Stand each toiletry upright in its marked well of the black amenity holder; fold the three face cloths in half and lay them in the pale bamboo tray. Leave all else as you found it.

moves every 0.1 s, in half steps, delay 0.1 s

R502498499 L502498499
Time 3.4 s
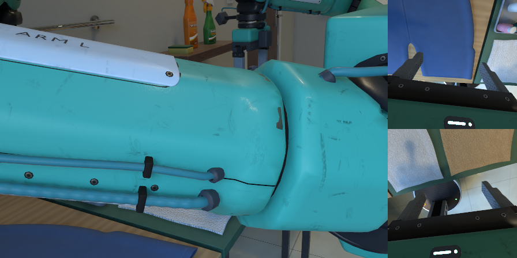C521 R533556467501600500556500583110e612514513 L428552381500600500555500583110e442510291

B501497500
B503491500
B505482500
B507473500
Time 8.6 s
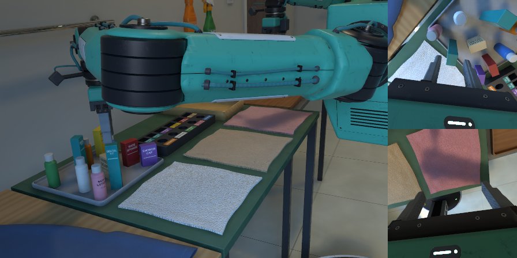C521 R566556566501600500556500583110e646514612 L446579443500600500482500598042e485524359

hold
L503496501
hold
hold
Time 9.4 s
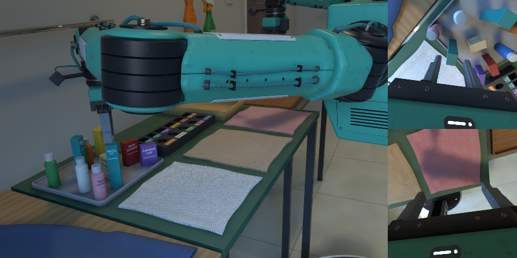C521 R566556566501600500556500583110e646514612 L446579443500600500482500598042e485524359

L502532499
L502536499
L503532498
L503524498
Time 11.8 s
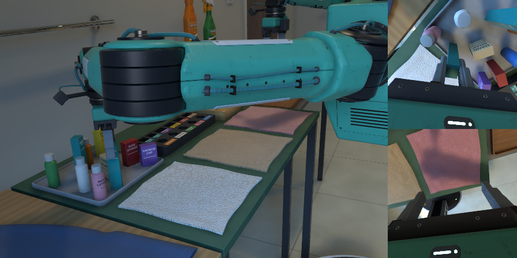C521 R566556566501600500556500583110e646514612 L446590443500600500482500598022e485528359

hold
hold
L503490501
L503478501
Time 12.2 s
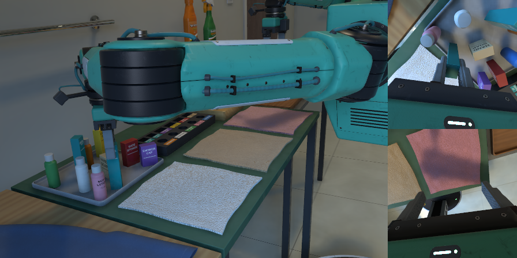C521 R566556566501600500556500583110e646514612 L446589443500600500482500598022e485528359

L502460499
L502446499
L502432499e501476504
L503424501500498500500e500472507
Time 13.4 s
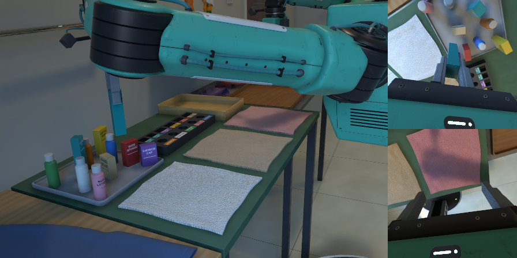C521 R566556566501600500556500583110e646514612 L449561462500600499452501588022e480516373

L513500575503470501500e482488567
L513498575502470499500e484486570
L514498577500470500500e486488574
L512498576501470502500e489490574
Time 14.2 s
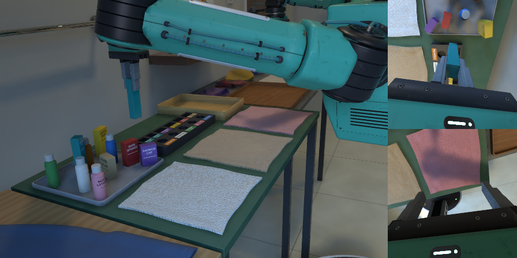C521 R566556566501600500556500583110e646514612 L453561496500600500418500557022e474509403

L508542552502480499500
L506558534501490502500
L505562516501496502500e495526518
L502554503e496522508
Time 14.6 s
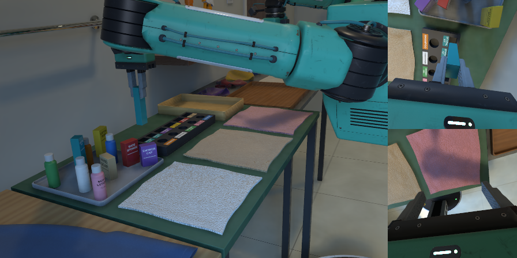C521 R566556566501600500556500583110e646514612 L455572506500600500411500546022e473513415

L502538499e497514507
L501524497e498512504
L501510497
hold
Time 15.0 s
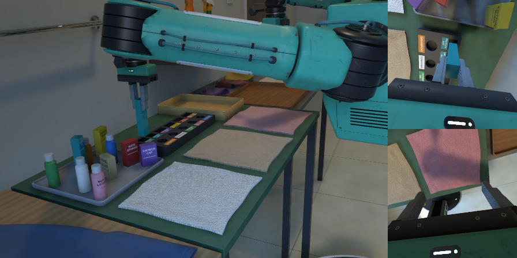C521 R566556566501600500556500583110e646514612 L455580506500600500411500546022e472516416

hold
hold
hold
L501498497
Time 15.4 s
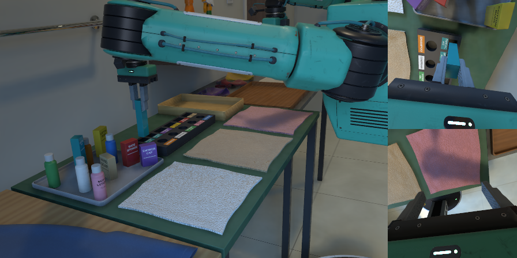C521 R566556566501600500556500583110e646514612 L455580506500600500411500546022e472516416

hold
L501498497
hold
hold
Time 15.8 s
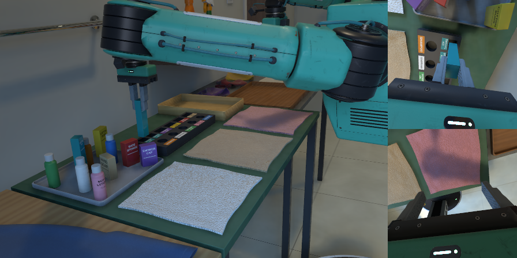C521 R566556566501600500556500583110e646514612 L455580506500600500411500546022e472516415

L499502496
L498506494
L498508494
L499508496
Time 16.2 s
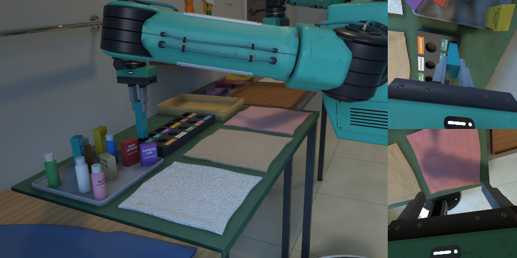C521 R566556566501600500556500583110e646514612 L454581506500600500411500546022e472517415

L503510498
L503512498
L502514499
L501518497
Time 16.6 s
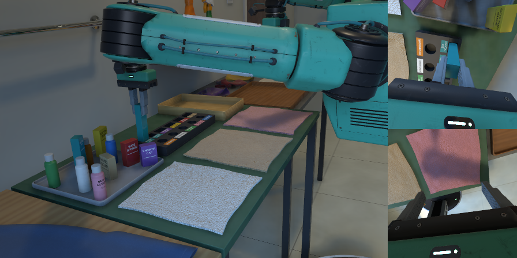C521 R566556566501600500556500583110e646514612 L454583506500600500411500546022e472518415

L501518497
L502514499
L502512499
L502510499
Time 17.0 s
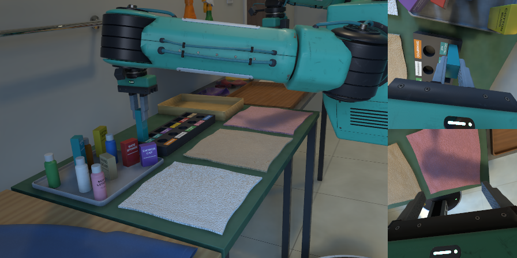C521 R566556566501600500556500583110e646514612 L454587506500600500411500546022e472520415

hold
L501502497
hold
hold
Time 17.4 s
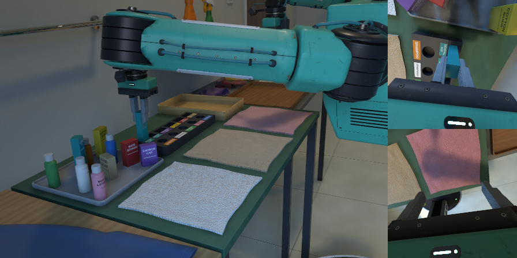C521 R566556566501600500556500583110e646514612 L454589506500600500411500546022e471521415

L502500499
hold
L502500499500500500521
hold
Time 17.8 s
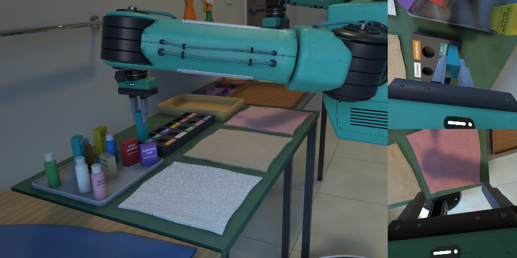C521 R566556566501600500556500583110e646514612 L454589506499600500411500546025e471521415

hold
hold
hold
hold
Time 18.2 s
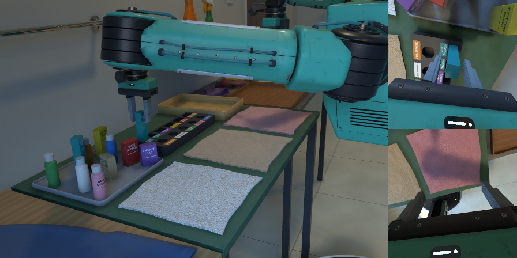C521 R566556566501600500556500583110e646514612 L454589506500600500411500546043e471521415

L501488497
L501476497
L502456499
L499442496e506470501
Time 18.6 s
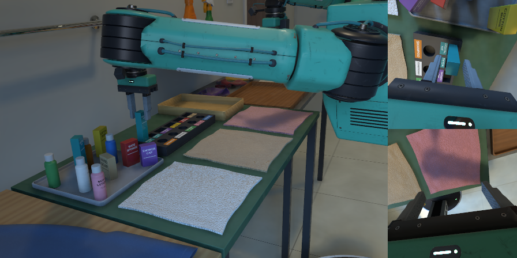C521 R566556566501600500556500583110e646514612 L454586505500600500411500546043e472520415

L490434485500494500500
L480436470500488500500
L466460448500484500500
L454484434502484499500
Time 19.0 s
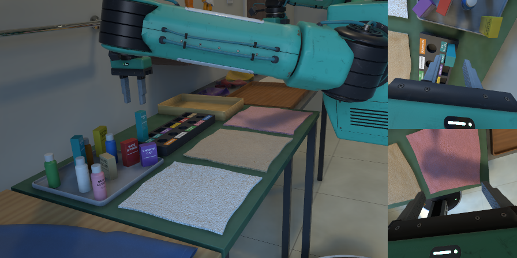C521 R566556566501600500556500583110e646514612 L451572501500600500409500541043e473514412

L450498428502484499500
L448500429500482500500e503504453
L451498429500482500500e505498456
L451498429500484500500
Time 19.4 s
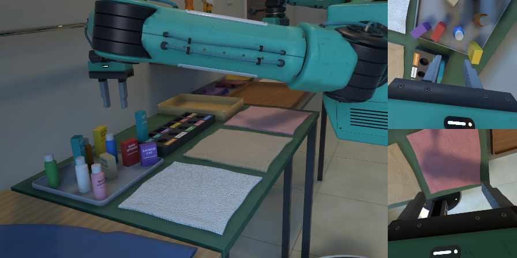C521 R566556566501600500556500583110e646514612 L440572486500600501404500528043e473515400

L451498429500484500500
L450500428498482501500
L449500430498482501500
L452502431500484500500
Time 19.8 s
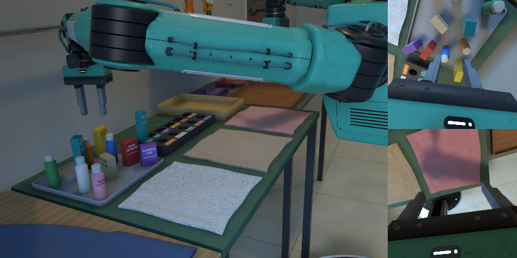C521 R566556566501600500556500583110e646514612 L429572470500600500401500516043e474516390

L459514441500488500500e505508475
L470528455
L484528475
L493520490
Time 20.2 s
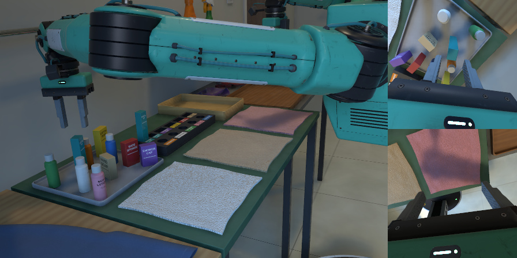C521 R566556566501600500556500583110e646514612 L421576458500600500400500509043e476519383

L501510497
hold
hold
L503496501
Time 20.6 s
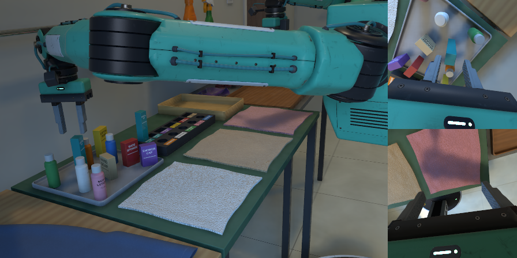C521 R566556566501600500556500583110e646514612 L420579458500600500400500509043e475520383

hold
hold
L503498501
L504498502
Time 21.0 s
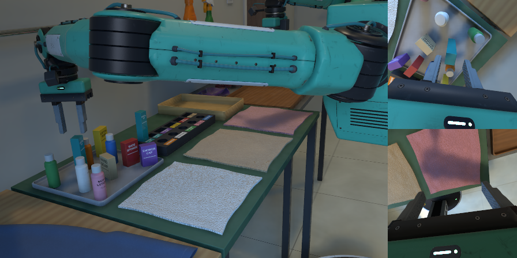C521 R566556566501600500556500583110e646514612 L421579458500600500400500509043e475520383

hold
hold
hold
L502502499
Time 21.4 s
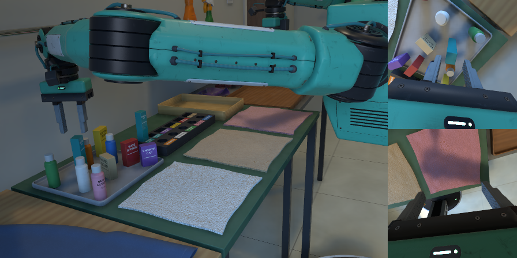C521 R566556566501600500556500583110e646514612 L421579458500600500400500509043e475520383

L502510499
L502522496500498500500
L504530495
L505534497
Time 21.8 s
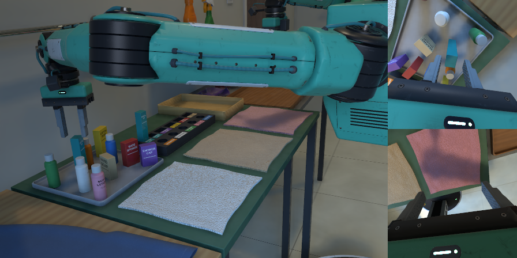C521 R566556566501600500556500583110e646514612 L421582458500600500400500508043e475521383

L503532498
L503524498
L503516498
L502506499
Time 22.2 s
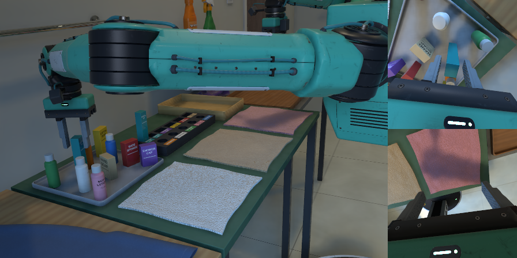C521 R566556566501600500556500583110e646514612 L421589457500600500400500508043e475524382

hold
hold
hold
L502498499500500500496
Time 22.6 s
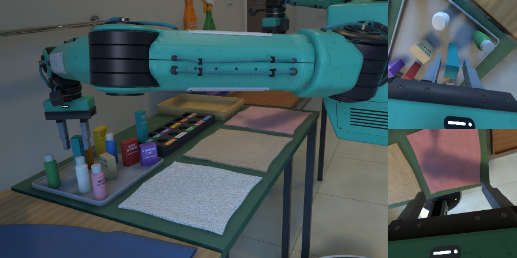C521 R566556566501600500556500583110e646514612 L421590457500600500400500508043e475525382

hold
L503498501500500500496
hold
L502496499500500500496
